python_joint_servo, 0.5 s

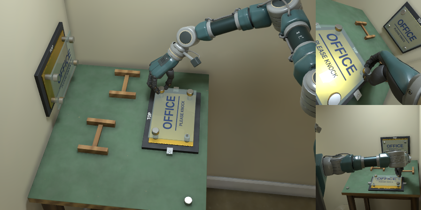R joints 79 102 -107 83 129 -34 -54, 361 -598 909, -1 0 -100, 99 17 -1, 18, tips 15 29 124, 24 62 125, 6 62 126, -10 40 64, -21 39 58. Torso joints 749. Base. Camera 597 399 1919, -15 -67 -73, -98 21 1
arm.servo_j([1.372, 1.789, -1.870, 1.444, 2.257, -0.602, -0.946])
arm.gripper.move(0.018)
arm.move_thumb(0.015, 0.029, 0.124)
arm.move_index(0.024, 0.062, 0.125)
arm.move_middle(0.006, 0.062, 0.126)
arm.move_ring(-0.010, 0.040, 0.064)
arm.move_little(-0.021, 0.039, 0.058)
torso.move(0.749)
base.move(0.000, 0.000, 0.000)

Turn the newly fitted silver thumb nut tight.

arm.servo_j([1.022, 1.831, -1.620, 1.635, 1.612, -0.344, 0.104])
arm.gripper.move(0.002)
arm.move_thumb(0.017, 0.043, 0.120)
arm.move_index(0.023, 0.054, 0.122)
arm.move_middle(0.006, 0.051, 0.121)
arm.move_ring(-0.010, 0.040, 0.059)
arm.move_little(-0.020, 0.040, 0.054)
